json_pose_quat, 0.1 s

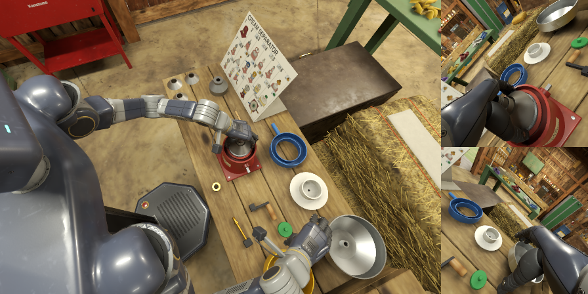R 423 -401 215, 25 0 -97, 97 0 25, 96, tips 15 -12 123, 21 106 124, 4 106 125, -13 107 122, -28 104 102. L 475 -52 155, 1 -1 -100, -82 57 -1, 77, tips 15 0 124, 24 -92 126, 6 -92 125, -10 -43 57, -22 -41 52. Base. Camera 229 -263 864, 23 32 -92, 80 -60 -1
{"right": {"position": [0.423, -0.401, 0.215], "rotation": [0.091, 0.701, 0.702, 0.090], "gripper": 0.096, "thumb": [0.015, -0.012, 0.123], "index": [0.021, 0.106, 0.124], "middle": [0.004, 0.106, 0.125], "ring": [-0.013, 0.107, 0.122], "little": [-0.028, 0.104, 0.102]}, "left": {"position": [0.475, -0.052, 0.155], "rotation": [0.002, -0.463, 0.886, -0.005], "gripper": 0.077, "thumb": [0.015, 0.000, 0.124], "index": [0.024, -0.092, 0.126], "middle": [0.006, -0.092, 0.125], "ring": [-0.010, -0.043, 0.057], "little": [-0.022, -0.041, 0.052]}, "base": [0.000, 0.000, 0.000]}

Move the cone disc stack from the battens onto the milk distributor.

{"left": {"position": [0.475, -0.052, 0.156], "gripper": 0.063, "thumb": [0.015, -0.006, 0.124], "index": [0.024, -0.089, 0.126], "middle": [0.006, -0.089, 0.126], "little": [-0.021, -0.041, 0.052]}}
